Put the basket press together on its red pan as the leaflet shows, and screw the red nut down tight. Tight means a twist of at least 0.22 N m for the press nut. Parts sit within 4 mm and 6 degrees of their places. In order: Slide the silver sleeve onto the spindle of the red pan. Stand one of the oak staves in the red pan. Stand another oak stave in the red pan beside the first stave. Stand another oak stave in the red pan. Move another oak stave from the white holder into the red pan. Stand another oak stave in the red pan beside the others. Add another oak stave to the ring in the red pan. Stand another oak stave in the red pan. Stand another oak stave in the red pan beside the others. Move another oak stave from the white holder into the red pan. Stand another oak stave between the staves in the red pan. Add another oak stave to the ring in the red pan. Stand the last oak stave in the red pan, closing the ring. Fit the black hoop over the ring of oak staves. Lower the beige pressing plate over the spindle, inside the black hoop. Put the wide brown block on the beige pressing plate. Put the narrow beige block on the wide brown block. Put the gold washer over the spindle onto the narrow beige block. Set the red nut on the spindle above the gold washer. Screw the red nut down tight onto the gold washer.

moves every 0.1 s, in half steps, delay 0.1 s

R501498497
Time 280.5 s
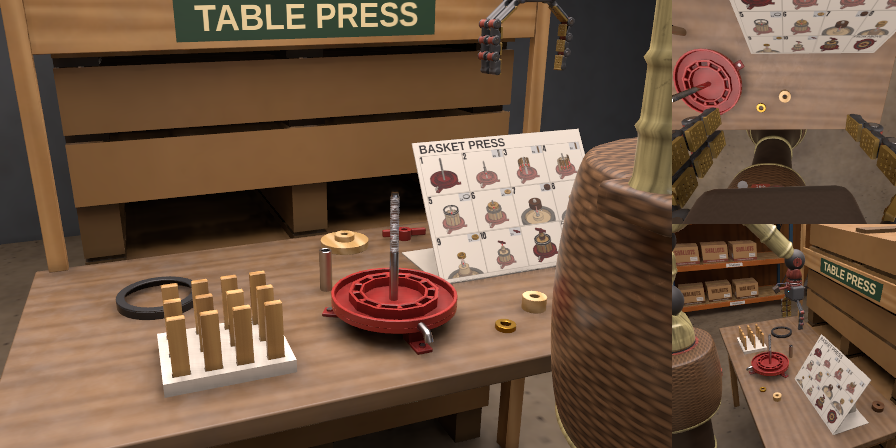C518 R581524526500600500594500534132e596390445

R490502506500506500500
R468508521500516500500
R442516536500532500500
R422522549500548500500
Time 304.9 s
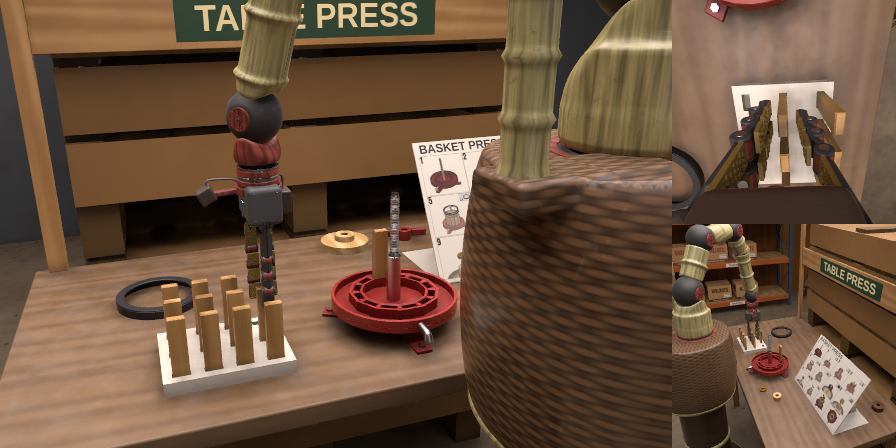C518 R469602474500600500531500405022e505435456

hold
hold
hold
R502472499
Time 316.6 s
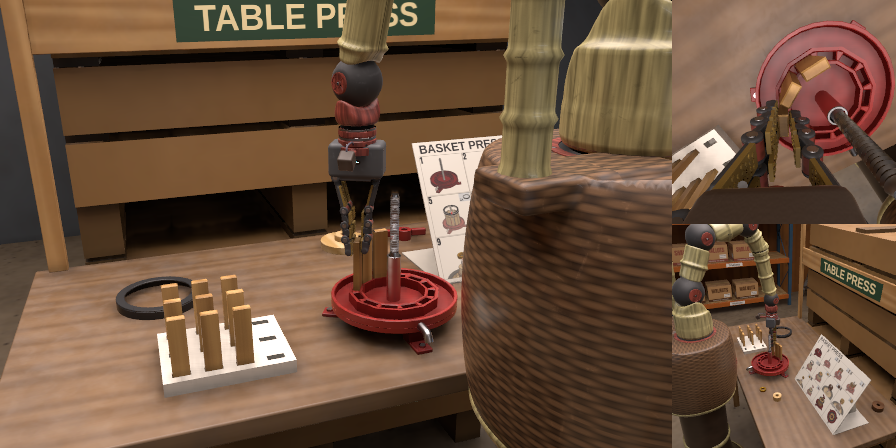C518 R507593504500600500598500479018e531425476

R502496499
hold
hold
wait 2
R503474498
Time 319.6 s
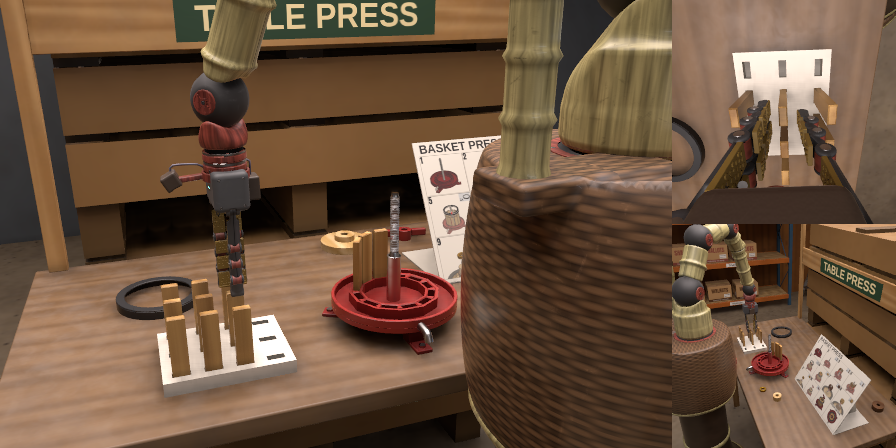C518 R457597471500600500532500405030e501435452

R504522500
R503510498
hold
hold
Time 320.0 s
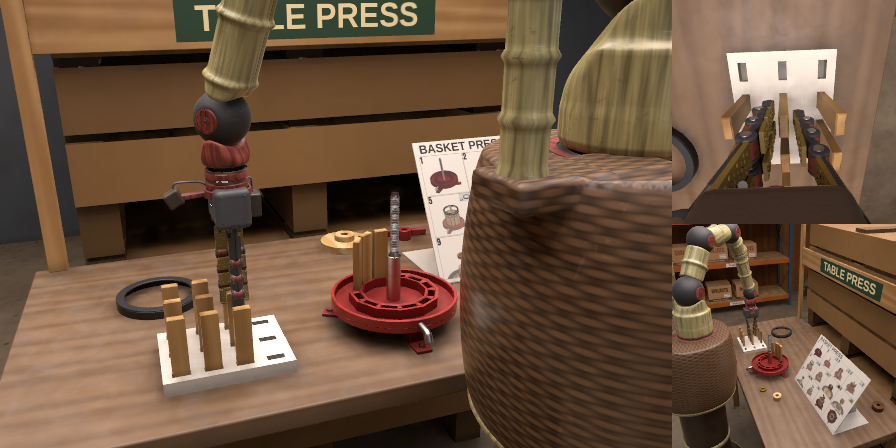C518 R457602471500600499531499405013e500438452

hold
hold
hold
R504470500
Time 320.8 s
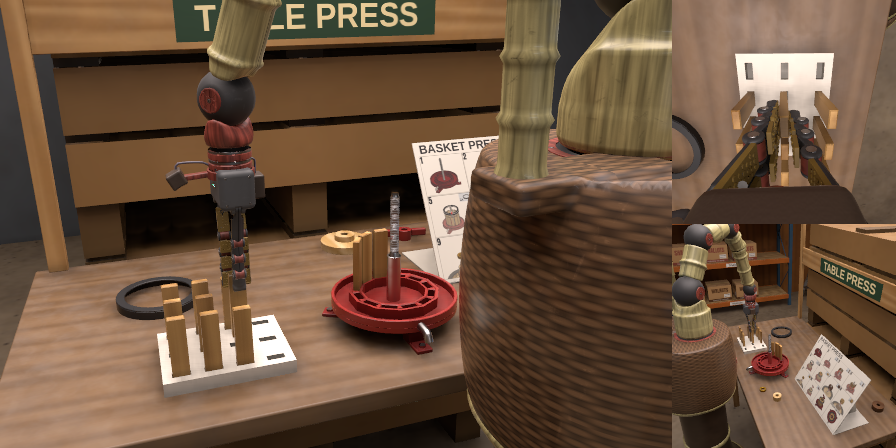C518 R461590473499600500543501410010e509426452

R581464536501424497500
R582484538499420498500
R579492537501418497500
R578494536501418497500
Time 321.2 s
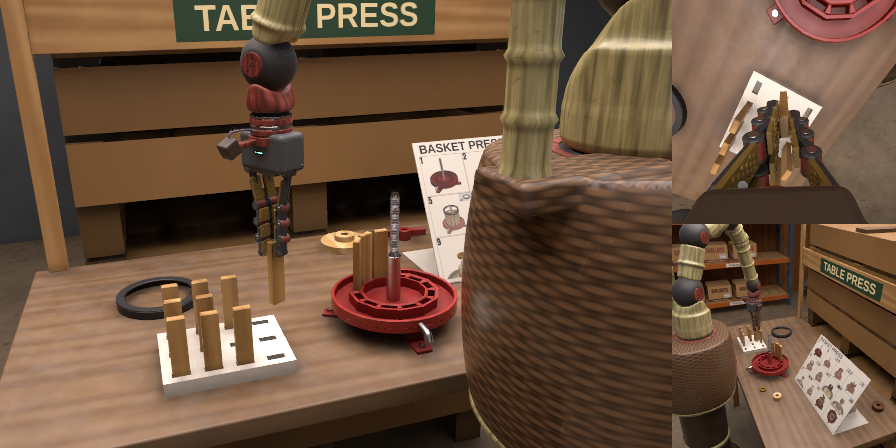C518 R477583481499600499584501446010e519420457

R579494533502420499500
R583494535502420499500
R586496538502424499500
R578496536502438499500
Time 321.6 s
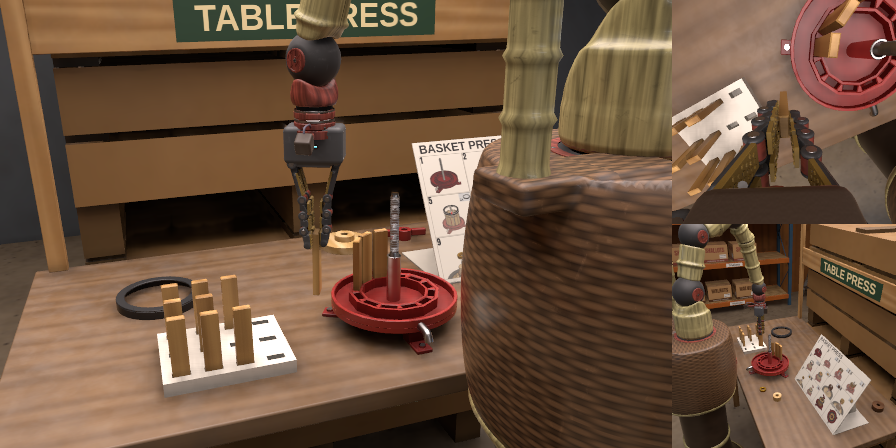C518 R494583488499600499600501502010e528417463

R565500529502456499500
R547508521501474497500
R533514513501486497500
R517508506
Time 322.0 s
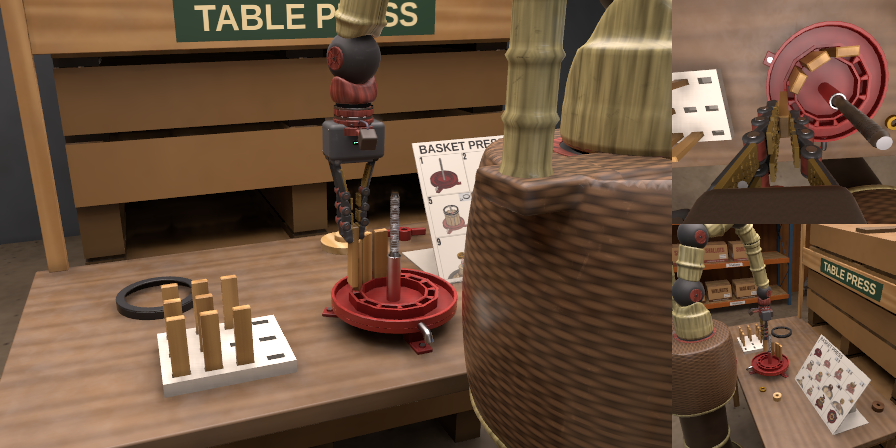C518 R506584494500600499595501530010e533418468

hold
hold
R503496498
R503498498
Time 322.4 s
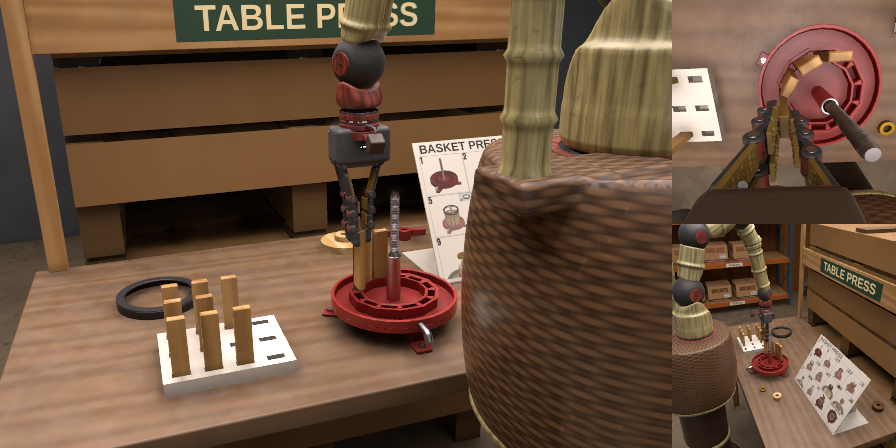C518 R507585495500600500595500531010e533418468

R502508499
R500518500
R500518500
R500516500
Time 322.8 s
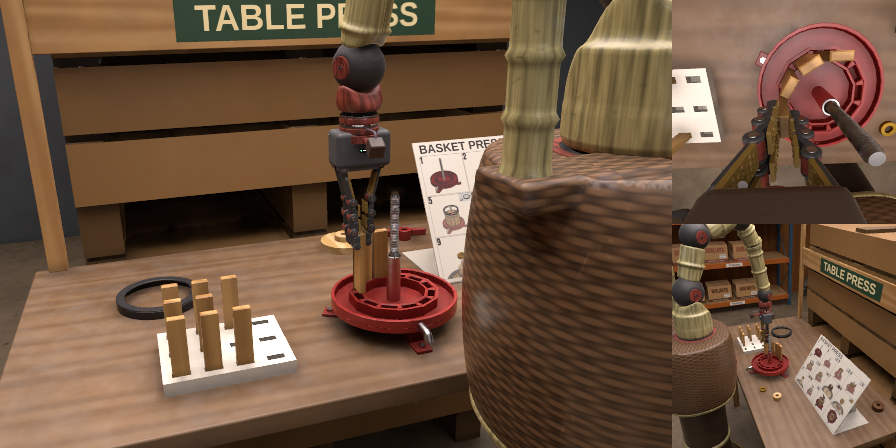C518 R507588495500600500595500531010e531420469

R502514499
R503516498
R503514498
R503510498
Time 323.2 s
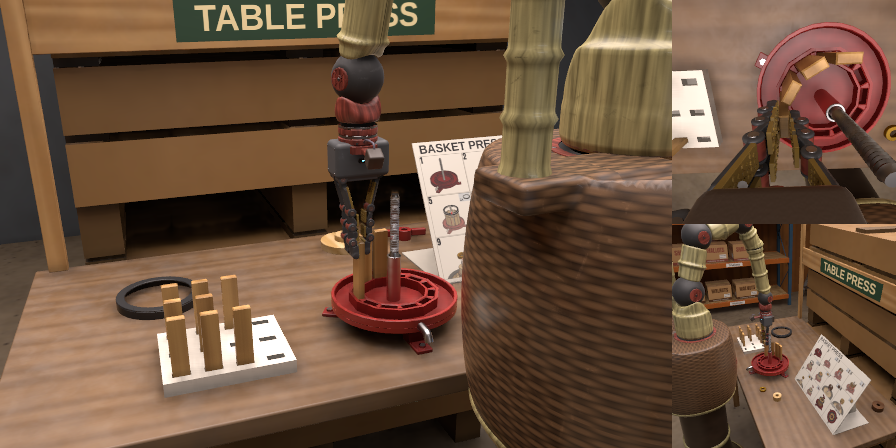C518 R507592495500600500595500531010e530423471

hold
R502498499
hold
hold
R502496499500500500520
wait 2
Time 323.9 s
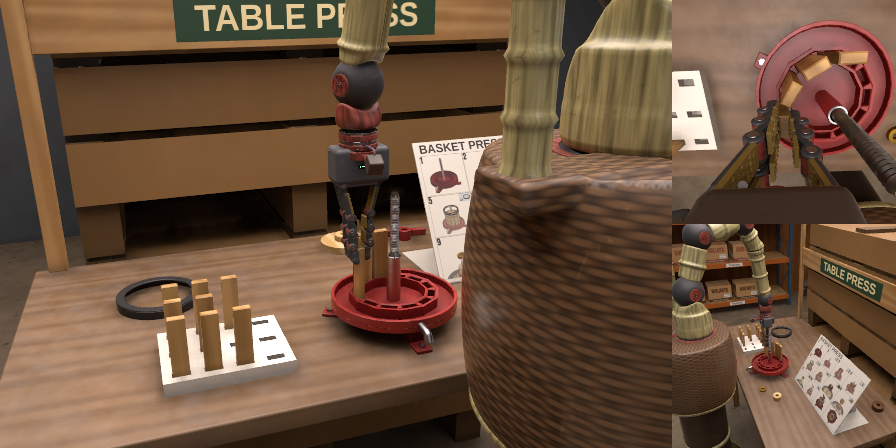C518 R507593495500600500595500531010e530424471

hold
hold
hold
hold
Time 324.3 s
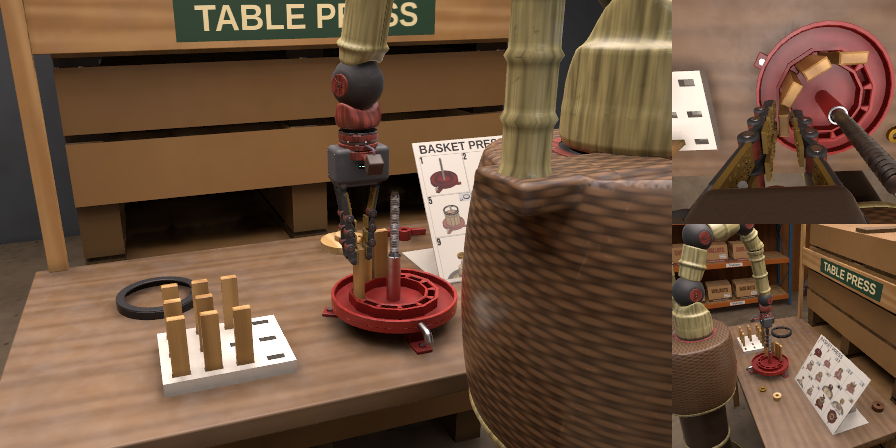C518 R507593495500600500595500531025e530424471

hold
hold
hold
R502472499
R496446498500496500500
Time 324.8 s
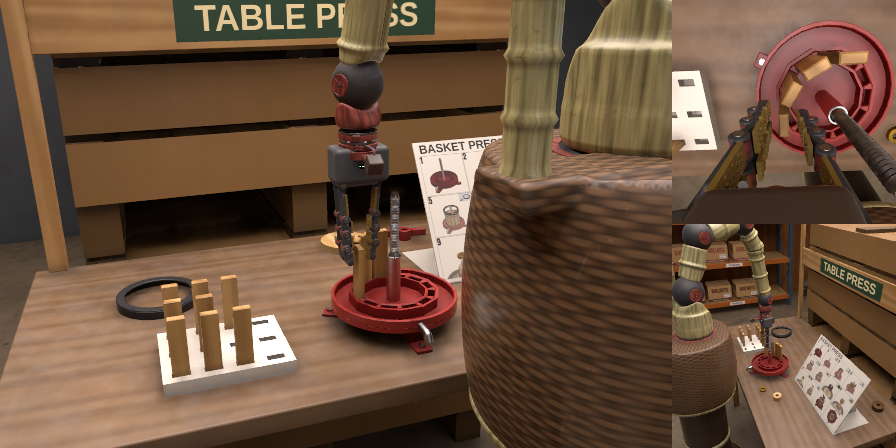C518 R507593495500600500595500531030e530423471

R473426493500478500500
R448426486500456500500
R422446485500438500500
R409476483499426498500
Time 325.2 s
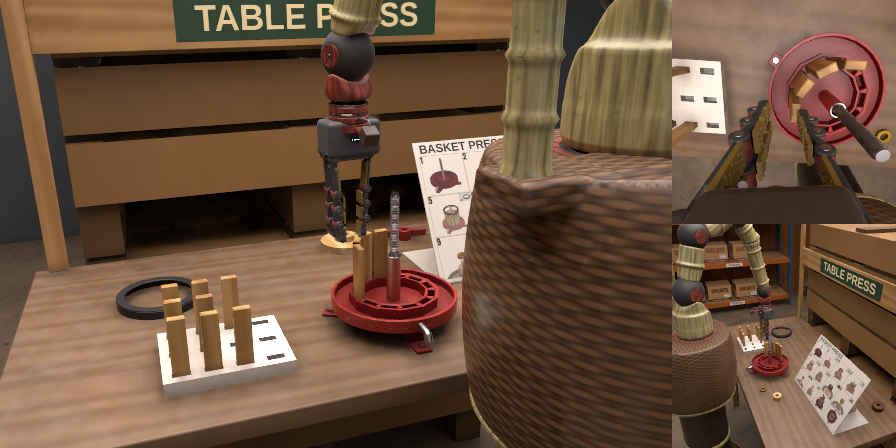C518 R499579493500600500586500551030e530414462

R409498483499422498500
R415504484498422501500
R419506484499422503500
R421504483499422503500
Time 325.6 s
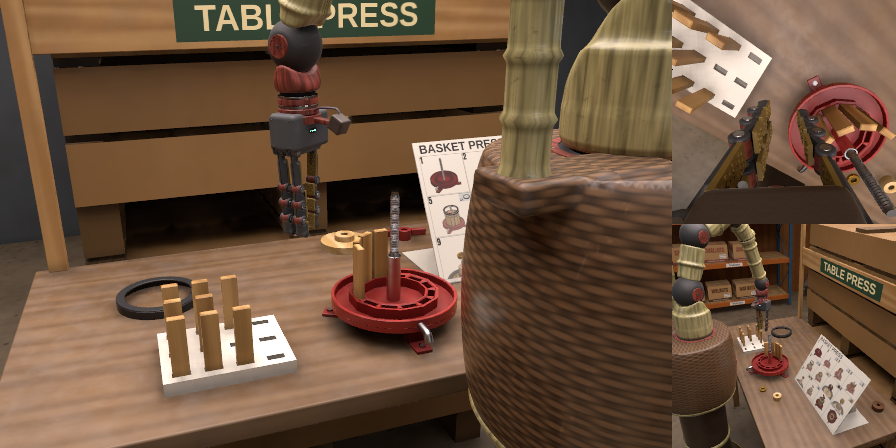C518 R480579490501600500545500589030e520418460

R416506482499422503500
R413512481499424503500
R417528483501432502500
R428540484501444502500
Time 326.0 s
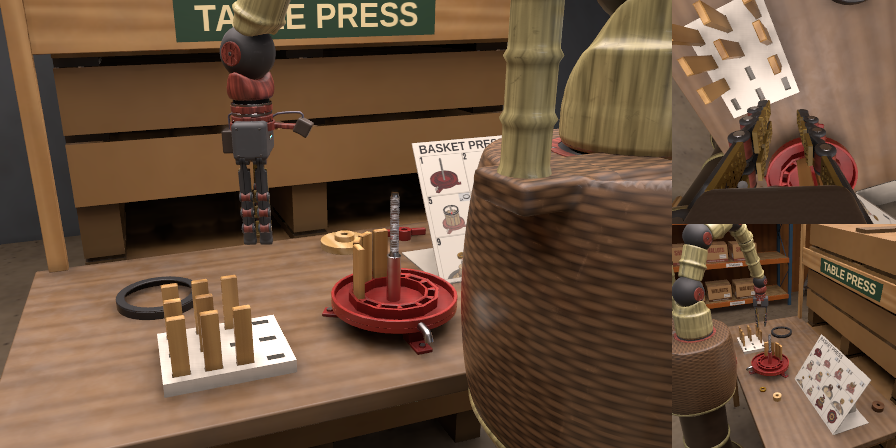C518 R461582487501600500491500600030e510426457

R456542488499464503500
R484534496499484503500
R500518500
hold
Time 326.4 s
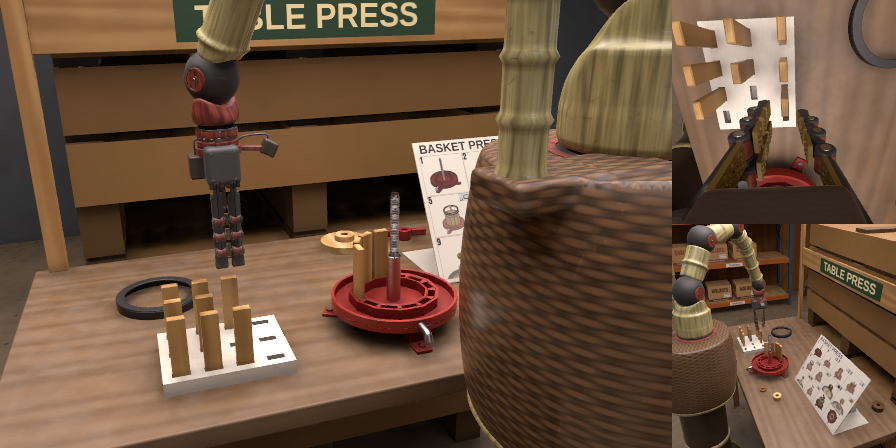C518 R453591485501600500469501595030e504433458

R503496498501500502500
hold
hold
R502512499
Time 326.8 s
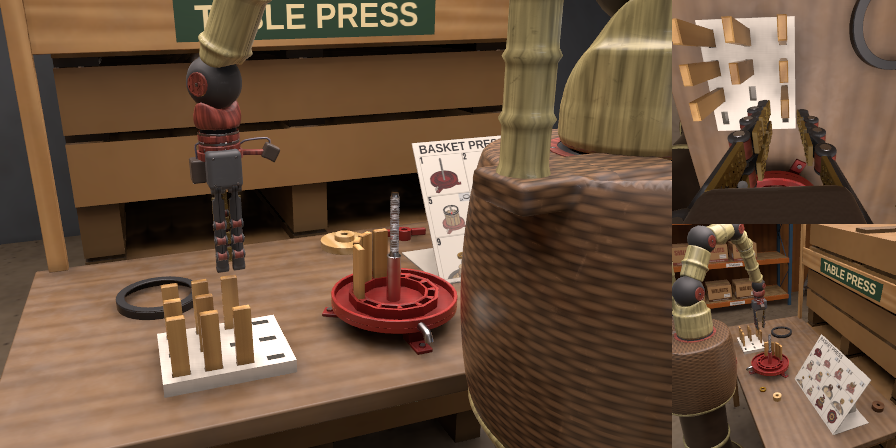C518 R453591485500600500468500595030e504433458

R502526499
R502538499
R500538500501500502470
R503534498
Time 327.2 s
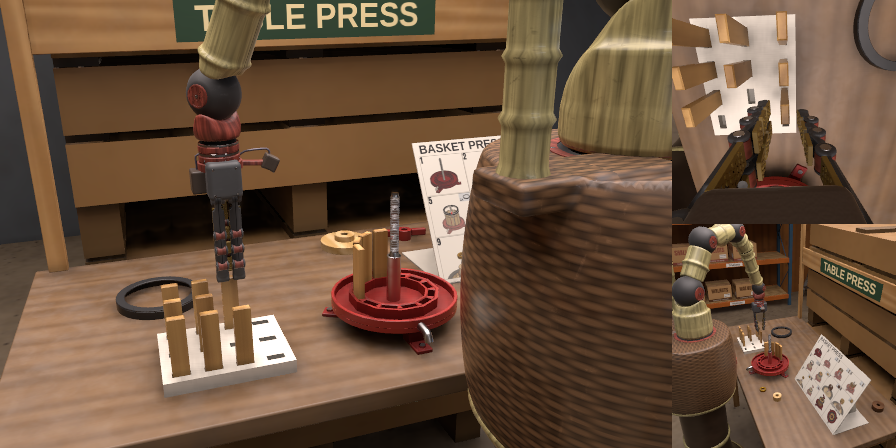C518 R452597485501600500469500595030e501439459

R502522496
R503510498
R502500499
hold
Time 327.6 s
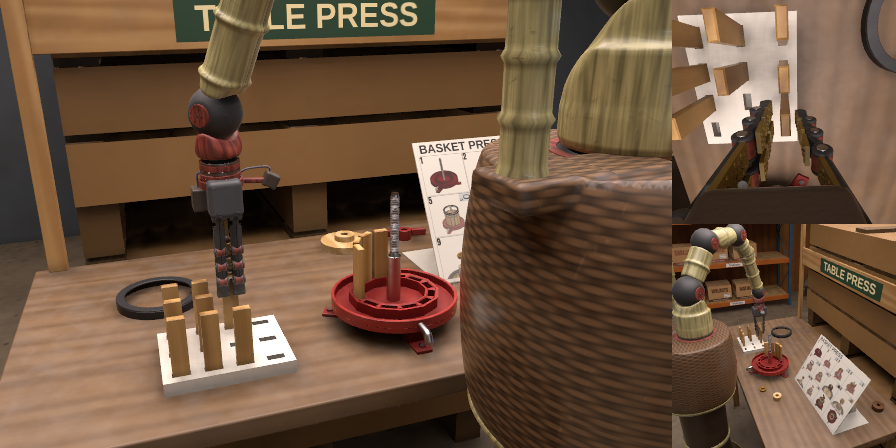C518 R453602485500600500468500595018e500442460

hold
hold
hold
R504470500
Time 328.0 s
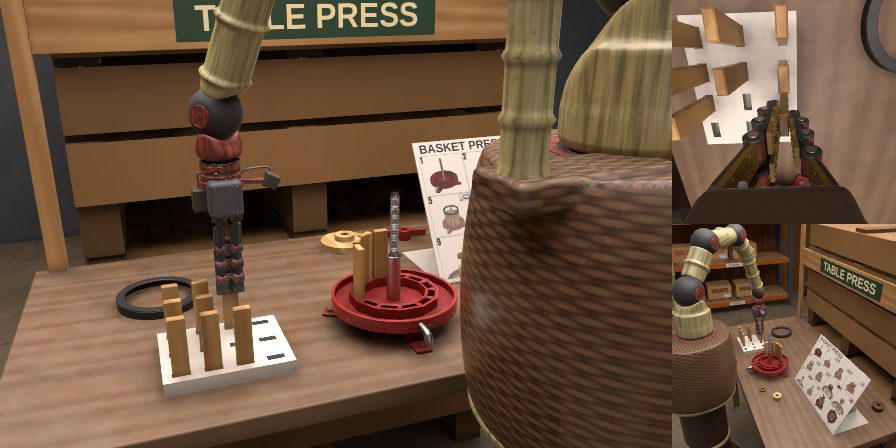C518 R452602485500600500468500595010e500442460

R511444498500504500500
R529422495500514500500
R556420489500528500500
R581434484498540501500
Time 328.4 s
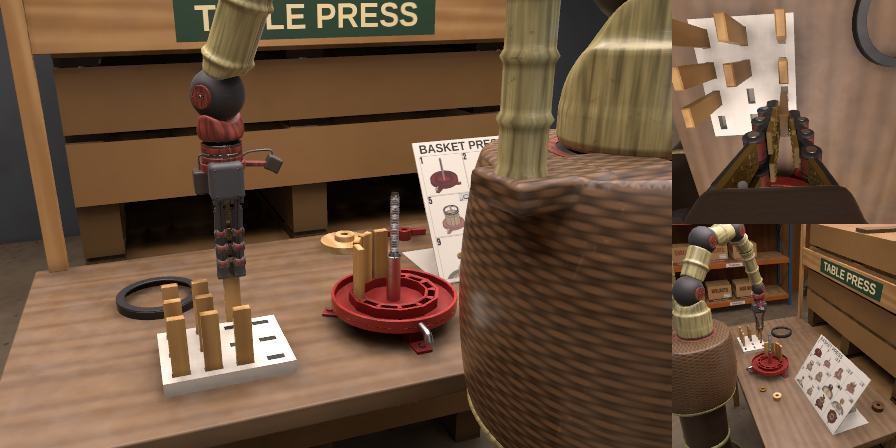C518 R456591484499600501475499597010e508429457

R598460483497550499500
R609482481498558497500
R608492484499560498500
R610494487499562498500
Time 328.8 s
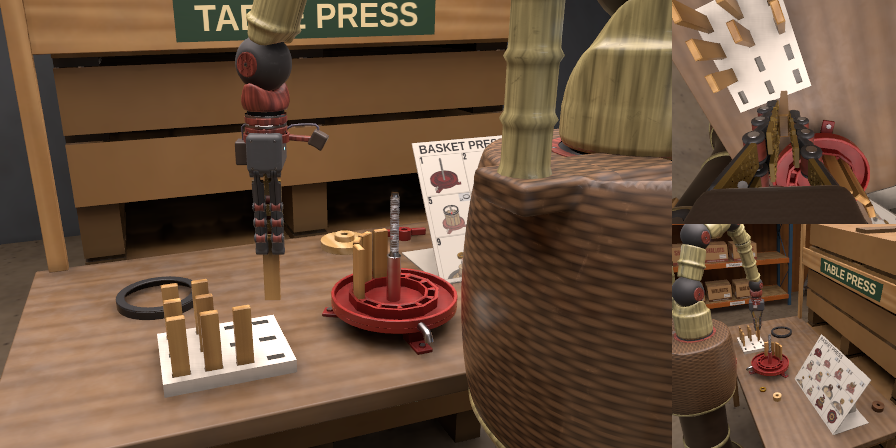C518 R477583481499600500513500599010e519419456

R612492493499562498500
R610492506499556498500
R603494519499550498500
R584498530501538497500
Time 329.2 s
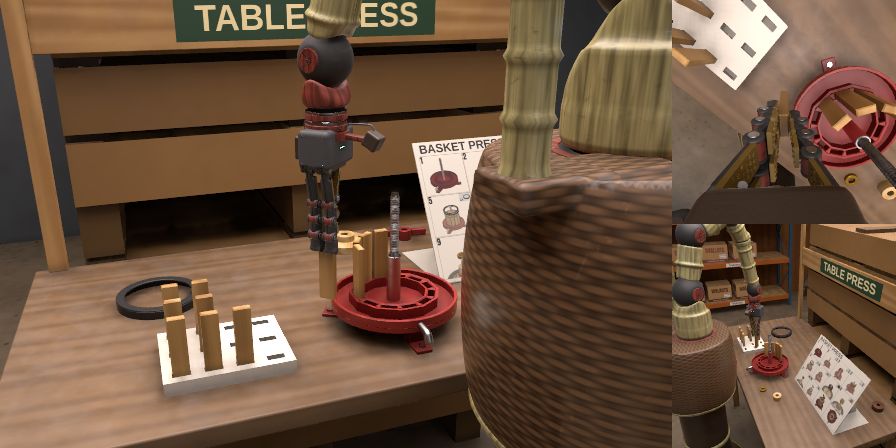C518 R499582481499600500553501585010e530414459

R561502534501524497500
R539508528501514497500
R524514518
R513510506
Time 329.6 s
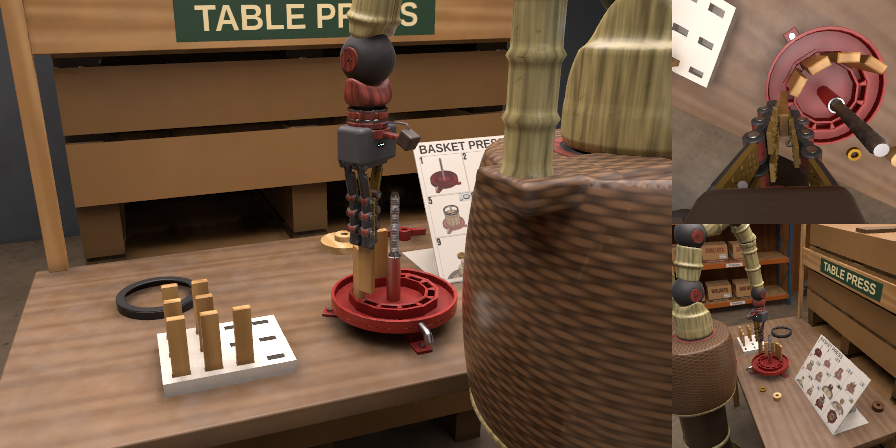C518 R511584487500600499567501574010e534416465

hold
R503496498501500502500
hold
R503496501
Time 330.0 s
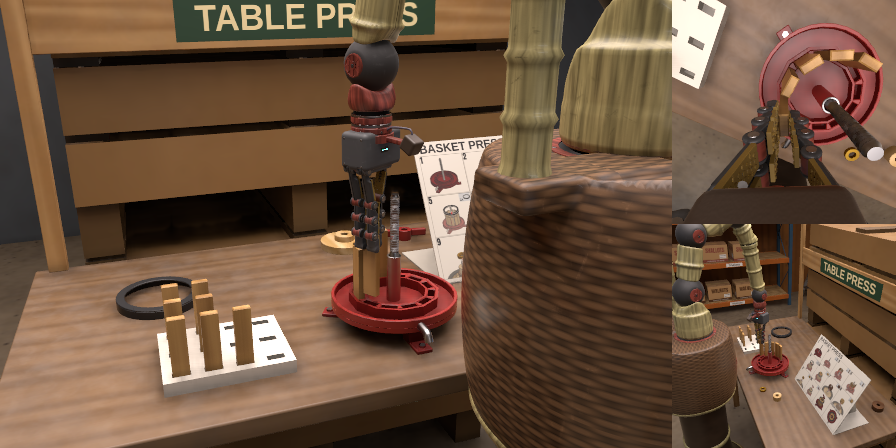C518 R512585487500600500567500574010e534416465

R501498502
R500508500
R502518499
R502520499
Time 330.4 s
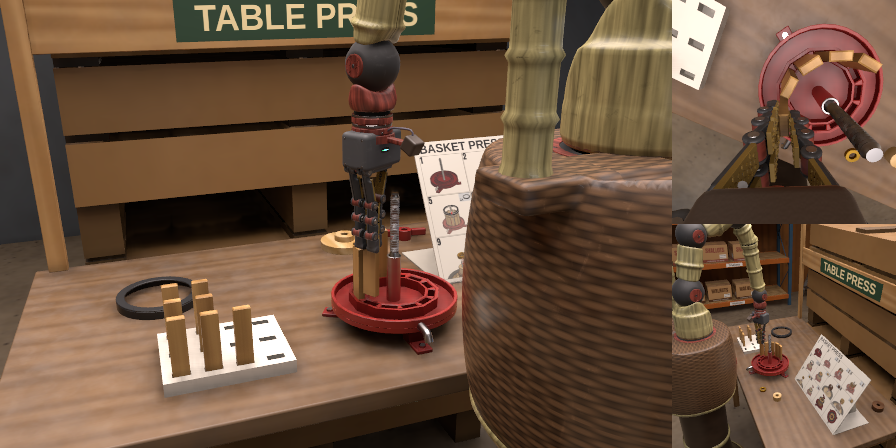C518 R512587488500600500567500574010e533418466

R502516499
R503516498
R503516498
R503514498
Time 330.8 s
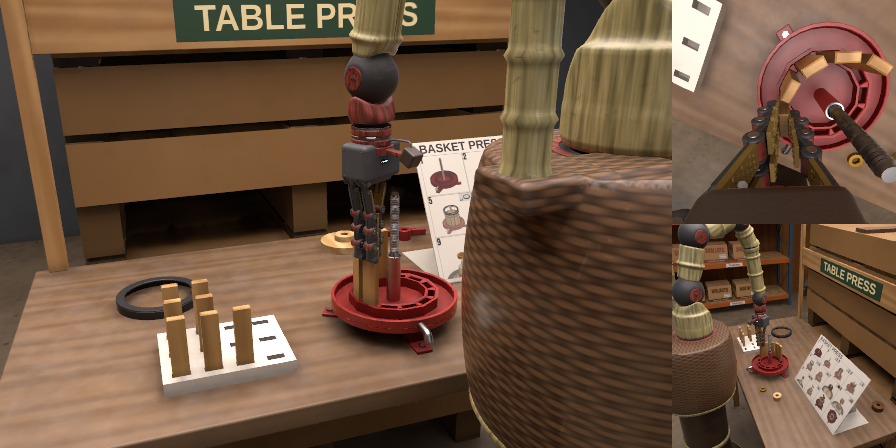C518 R512591488500600500567500574010e531421468

R502510499
hold
hold
hold
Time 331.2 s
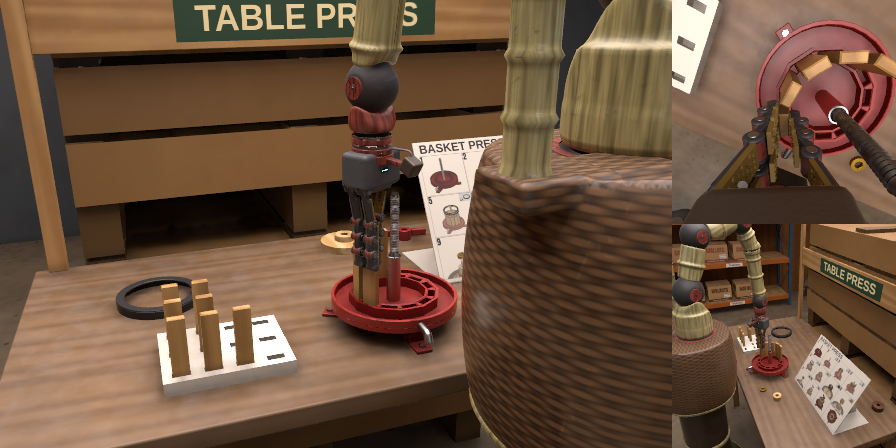C518 R512593488500600500567500574010e531423469

R503496498498502501520
hold
hold
hold
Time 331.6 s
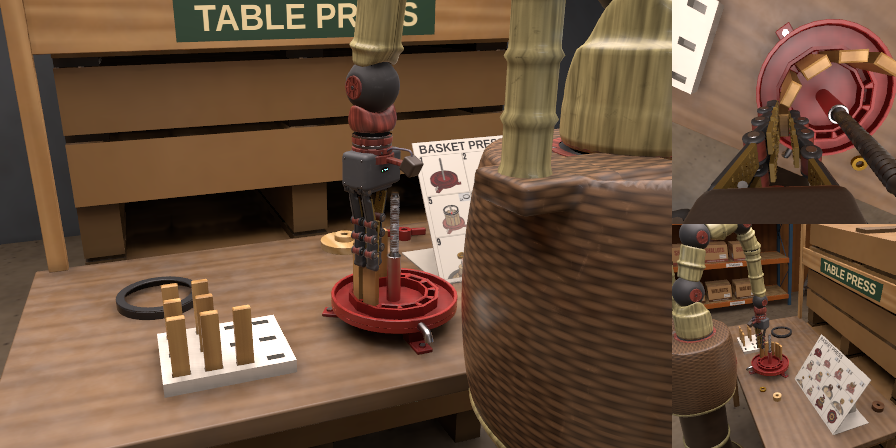C518 R512593488499600499568501574010e531423469

hold
hold
hold
hold
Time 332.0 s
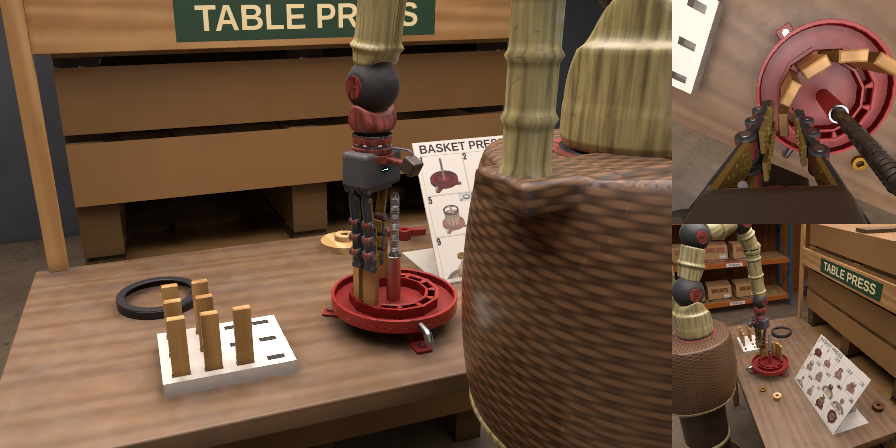C518 R512593488499600499568501574029e531423469

hold
hold
R501470497
R494442494501496502500
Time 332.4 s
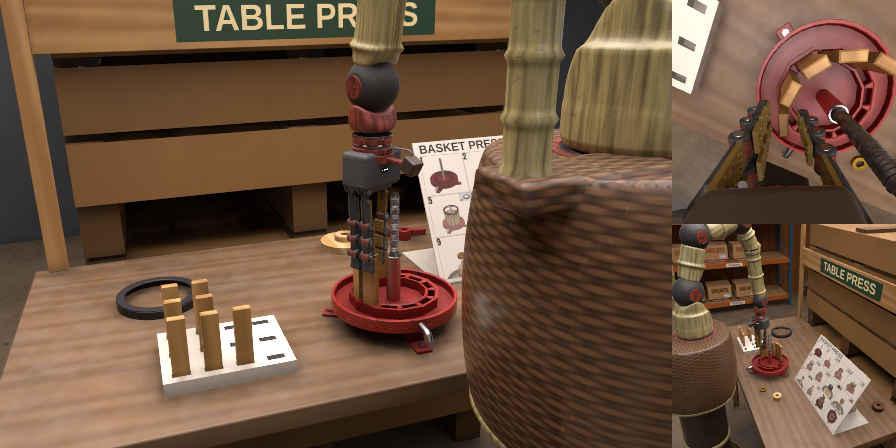C518 R512592488500600499567501574030e532421468

R470426480503482501500
R448432461502466499500
R422462448499452498500
R409494442499440498500
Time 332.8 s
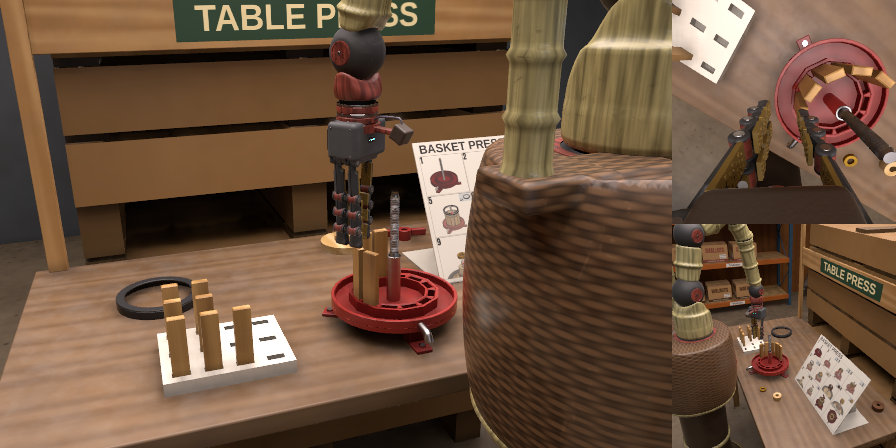C518 R501579481500600500550500587030e531412457

R403514440500434500500
R404520438498430501500
R407522436498430501500
R408520437499434503500
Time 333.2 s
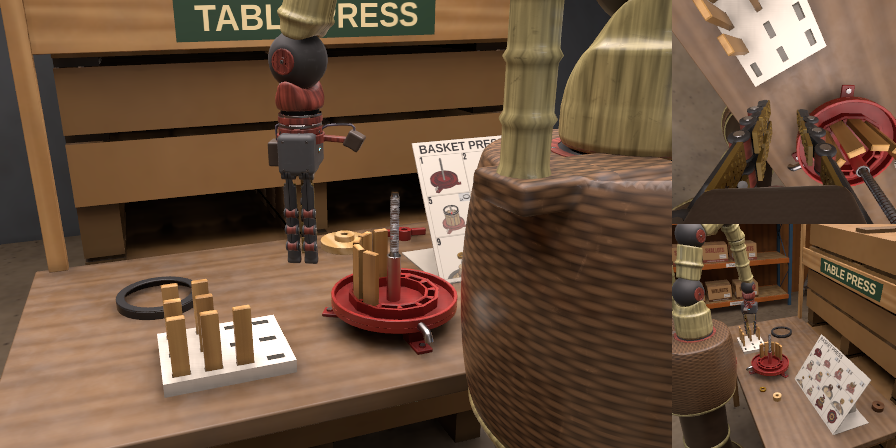C518 R481583468501600500502500600030e517418449

R412522440499444503500
R421524446498456501500
R442526460498472501500
R465522476499486503500
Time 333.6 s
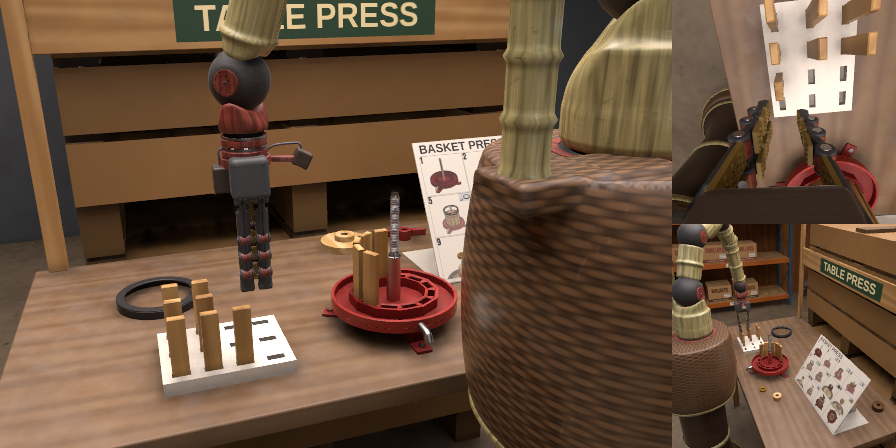C518 R464589458501600500470500596030e507425443

R487512489
hold
hold
hold
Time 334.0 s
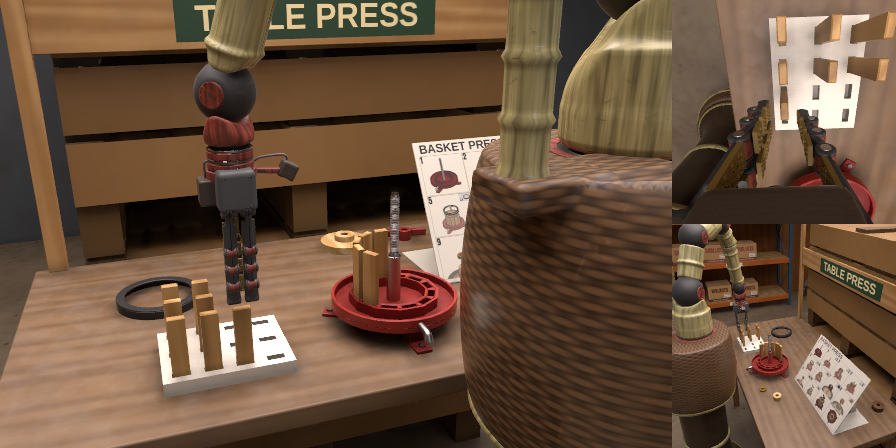C518 R462591457500600500468500595030e505426442

R501498497
hold
R501498497
hold
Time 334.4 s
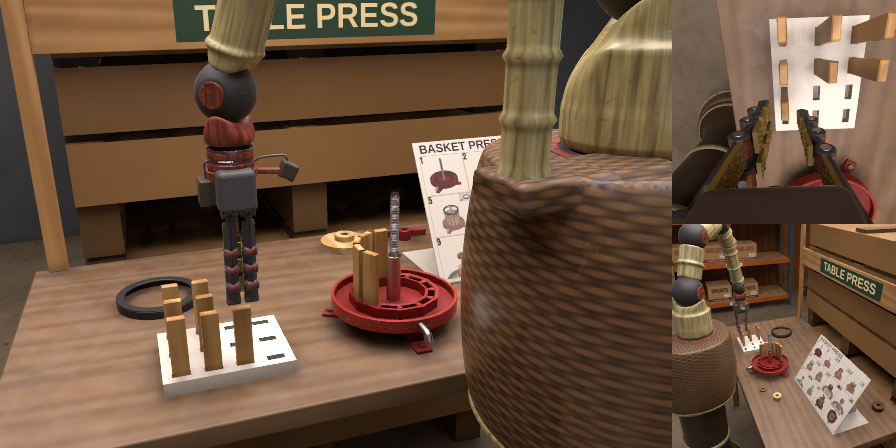C518 R462591456500600500468500595030e505427442

hold
R502512499
R502528499
R502538499
R500538500500502500470
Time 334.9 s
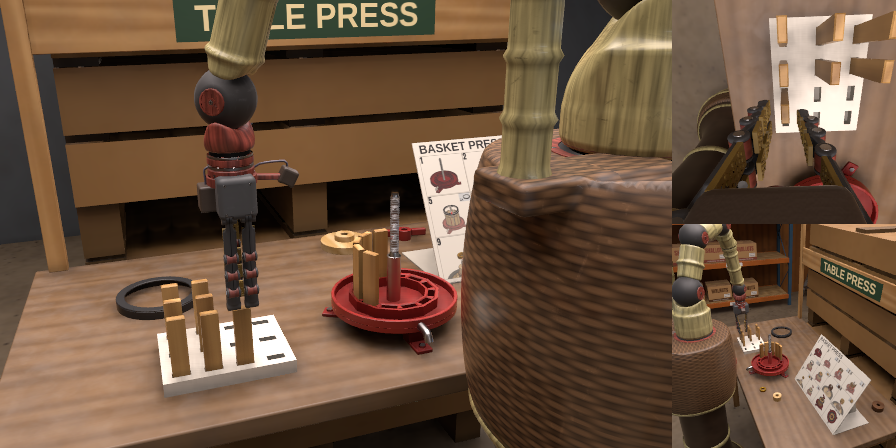C518 R462595456500600500469500595030e502431443

R504532500
R504522500
R502510499
hold
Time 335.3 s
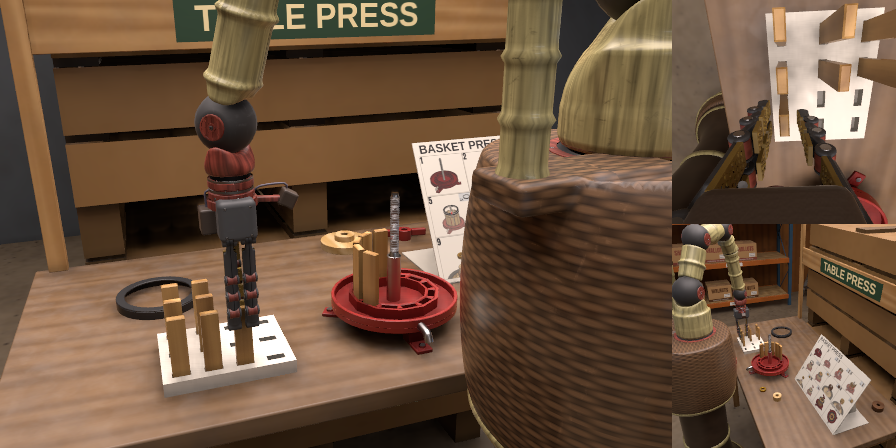C518 R462602457500600500469500595030e500436444

hold
hold
hold
hold
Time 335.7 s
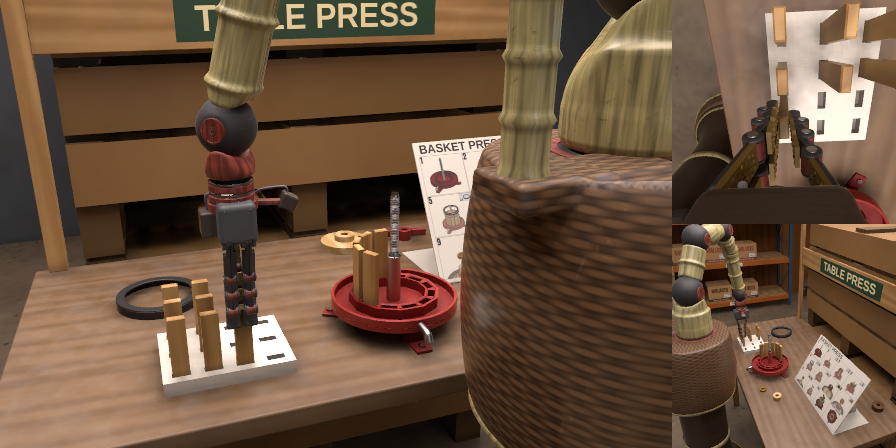C518 R461602456500600500469500595010e500436444

hold
hold
R504494500
hold
hold
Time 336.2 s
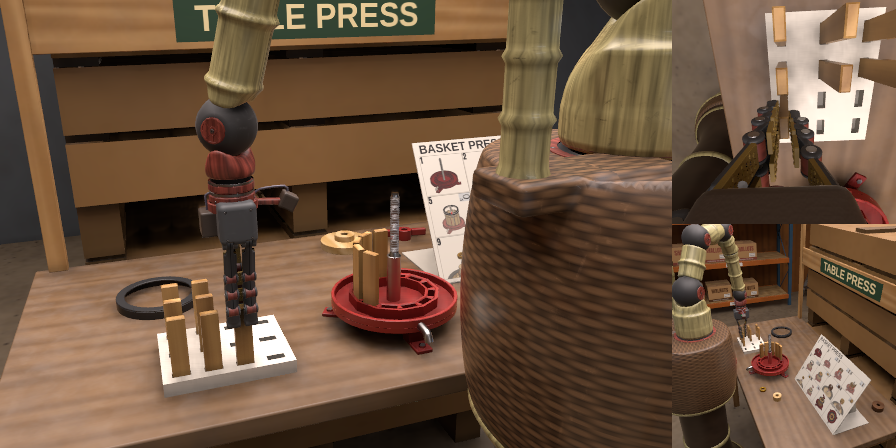C518 R462602457500600500469500595010e500436444

hold
R504470500
R512442500
R534420506500506500500
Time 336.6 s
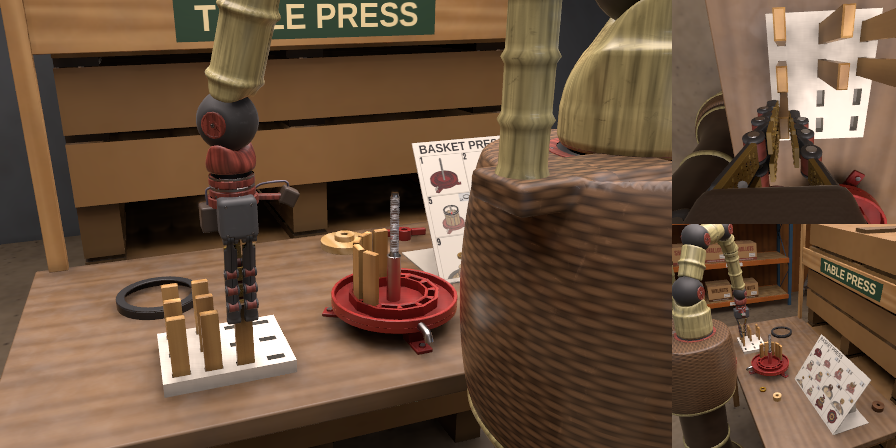C518 R462597457500600500469500595010e503431443

R561418513500514500500
R585438520500522500500
R604464523499526498500
R612486526499528498500
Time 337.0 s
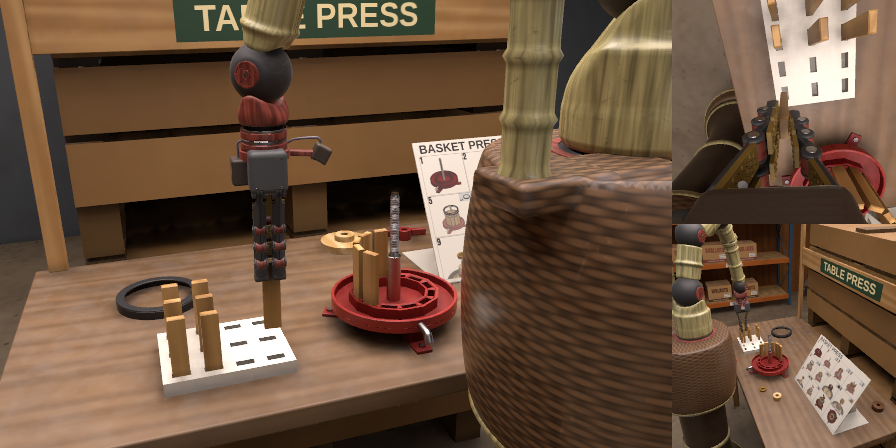C518 R478584461499600500483500599010e516418445

R611494528499528498500
R612496530501530497500
R611494536501530497500
R606494547502528499500
